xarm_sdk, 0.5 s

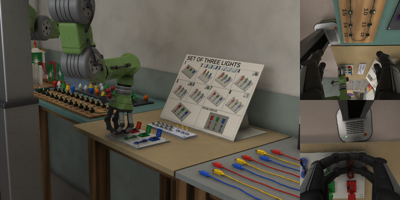R 271 -90 15, -19 2 -98, 9 100 0, 0, tips 18 -8 130, 18 5 130, -18 10 130, -18 -10 130. L 401 261 201, -6 -37 -93, 99 -14 -1, 126, tips 18 74 147, 18 -74 147, -18 -74 147, -18 74 147. Base. Camera -715 -1334 489, 66 72 -21, 73 -68 0
right.set_servo_cartesian([270.9, -90.0, 15.4, 180.0, -11.2, 174.6])
right.set_gripper_position(0)
right.move_thumb(18.4, -8.2, 129.8)
right.move_index(18.4, 4.8, 130.4)
right.move_middle(-18.4, 10.0, 130.4)
right.move_ring(-18.4, -10.0, 130.3)
left.set_servo_cartesian([401.2, 260.7, 200.7, -179.7, 21.8, 82.1])
left.set_gripper_position(850)
left.move_thumb(18.4, 74.0, 146.6)
left.move_index(18.4, -74.1, 146.5)
left.move_middle(-18.4, -74.1, 146.5)
left.move_ring(-18.4, 74.1, 146.5)
base.move(0.0, 0.0, 0.0)

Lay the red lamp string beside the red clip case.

right.set_servo_cartesian([270.3, -89.4, 11.1, 180.0, -11.3, 174.6])
right.move_thumb(18.4, -6.5, 129.1)
right.move_index(18.4, 2.7, 129.3)
right.move_middle(-18.4, 7.2, 129.0)
right.move_ring(-18.4, -7.2, 128.9)
left.set_servo_cartesian([401.0, 260.7, 200.8, -179.6, 21.8, 82.1])
